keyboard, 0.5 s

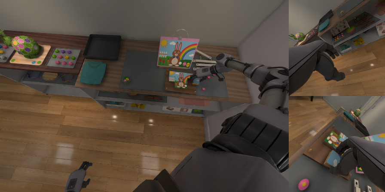R 421 761 433, -1 100 0, -99 -1 13, 46, tips 15 15 124, 23 76 125, 5 75 125, -12 43 56, -28 40 51. L -320 732 -190, 0 100 0, 13 0 -99, 60, tips 15 -9 124, 24 -84 126, 5 -84 126, -11 -40 66, -27 -38 59. Base. Head -39 69. Camera 828, 0 93 36, 100 0 0

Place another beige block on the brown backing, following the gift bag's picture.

R> a1 f20 w3 x15 L> x1
